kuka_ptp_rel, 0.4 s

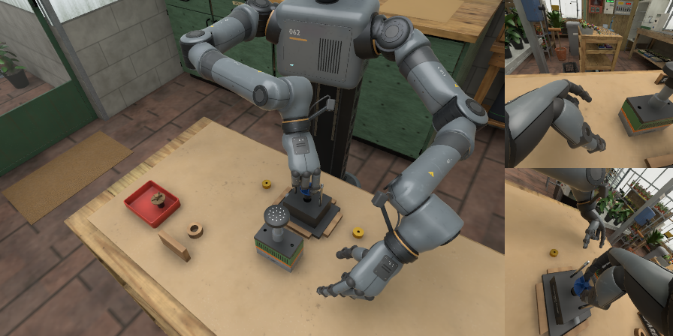R joints 89 29 -70 80 -110 63 -141, 555 154 983, 0 1 -100, 82 57 0, 9, tips 15 29 123, 25 64 125, 6 45 63, -13 42 57. L joints 45 56 -30 75 88 -57 25, 715 283 930, -6 -61 -79, -100 0 7, 51, tips 17 0 124, 28 -92 125, 6 -44 75, -13 -41 66. Torso joints 599. Base. Camera 1035 326 1575, -58 -39 -72, -48 87 -8

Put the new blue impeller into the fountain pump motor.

R: PTP_REL {A1 -1.18, A2 0.44, A3 0.10, A4 0.22, A5 -0.19, A6 -1.67, A7 0.06}
R: GRIP(0.0)
L: PTP_REL {A1 -0.02, A2 0.01, A3 0.03, A4 -0.04, A5 0.05, A6 -0.01, A7 -0.07}
L: GRIP(51.6)
